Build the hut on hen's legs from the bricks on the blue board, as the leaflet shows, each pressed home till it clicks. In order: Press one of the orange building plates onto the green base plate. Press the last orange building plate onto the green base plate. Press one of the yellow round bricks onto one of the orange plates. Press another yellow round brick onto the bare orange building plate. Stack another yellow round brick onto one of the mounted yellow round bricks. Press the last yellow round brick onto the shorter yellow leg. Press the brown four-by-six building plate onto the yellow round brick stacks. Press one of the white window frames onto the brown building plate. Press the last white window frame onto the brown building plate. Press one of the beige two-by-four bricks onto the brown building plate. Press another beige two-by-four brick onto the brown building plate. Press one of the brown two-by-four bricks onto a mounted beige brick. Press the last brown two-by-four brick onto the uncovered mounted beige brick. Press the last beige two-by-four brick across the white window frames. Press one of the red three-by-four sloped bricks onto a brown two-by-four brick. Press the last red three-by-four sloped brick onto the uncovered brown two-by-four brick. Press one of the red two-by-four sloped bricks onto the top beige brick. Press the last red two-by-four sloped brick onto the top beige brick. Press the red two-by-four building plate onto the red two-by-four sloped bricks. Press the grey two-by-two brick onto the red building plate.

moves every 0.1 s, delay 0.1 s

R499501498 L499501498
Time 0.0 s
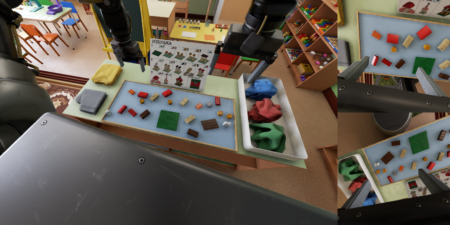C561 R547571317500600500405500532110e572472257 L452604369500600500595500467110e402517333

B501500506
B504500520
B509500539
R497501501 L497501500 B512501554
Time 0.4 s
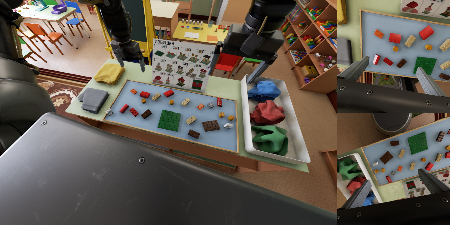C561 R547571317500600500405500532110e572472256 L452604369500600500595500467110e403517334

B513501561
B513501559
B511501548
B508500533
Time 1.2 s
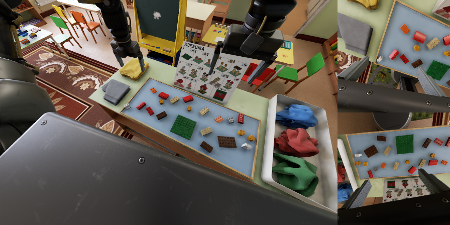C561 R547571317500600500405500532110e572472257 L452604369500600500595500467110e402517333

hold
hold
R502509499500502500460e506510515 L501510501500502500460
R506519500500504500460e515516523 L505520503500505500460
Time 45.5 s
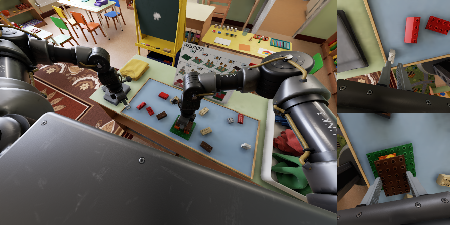C561 R521656315500600500548500588056e574560306 L430653348500600500557500418015e379554328

R500503498 L499512506500498500500
R500501498 L499514504
R500501498500499500512 L499512501
L499510499
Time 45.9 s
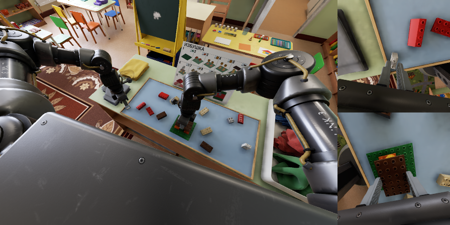C561 R521655314500600500548500588056e574560305 L429657349500600500559500419015e380555328

R500500498 L500508498
R500498499 L500505499
R500495500 L500502499500500500495
R501492499 L499502499e509497507
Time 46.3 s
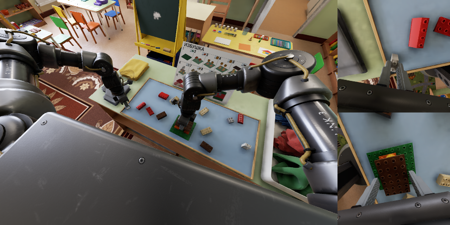C561 R521655314500600500547500588068e574560305 L429660350500600500559500419015e380557328

R504488497 L499503498e510500507
R514488493 L500503499
R527489489500501500460 L500503499500500500495
R541493483499501500460e542490491 L500503499500500500491
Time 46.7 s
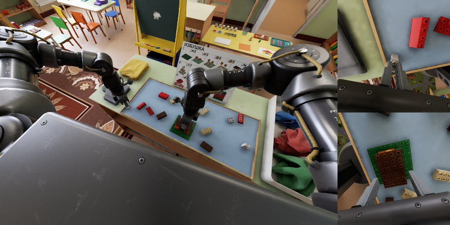C561 R525650313500600501547500588068e577556305 L429660350500600500558500419009e381556329

R550494481499501500460e550490485
R555496479 L500502499
R556497478500501499461 L500499499
R556497478500501499500 L501493498
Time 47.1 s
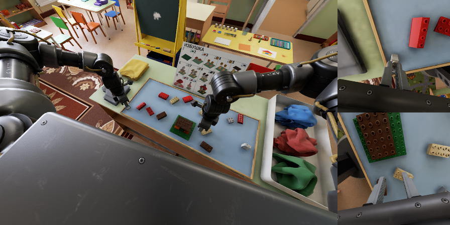C561 R546648305500600500548500588031e597553299 L429661350500600500558500419009e381557329

R555498478500501500500 L504486497500501500500
R556500477500501500500 L514481492500505500500
R556500478 L528479486500511500500
R556501478499501499500e547498456 L543480479500516501500
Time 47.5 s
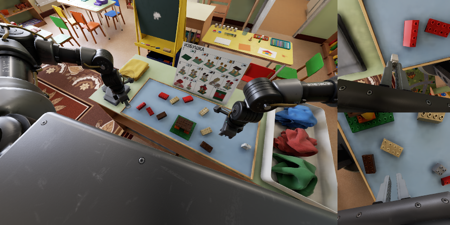C561 R570647297500600501550500587014e620551286 L433654348500600500554500416009e381554329

R556502478e543499452 L553483475500519501500e548490530
R556504478500502500500e541500449 L558485473500521500500e558491529
R555506479 L559487472500522500500e563490528
R545511482 L557490471500521500500
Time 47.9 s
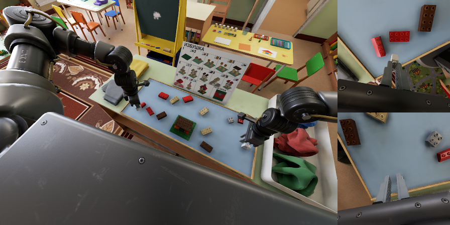C561 R593647288500600500551500586014e639550264 L455647338500600500529500404009e398550339

R534514486 L558490472500522500500
R519513491 L557492472499522500500
R507509497 L557493473499521499500e570495506
L557494472499521499500
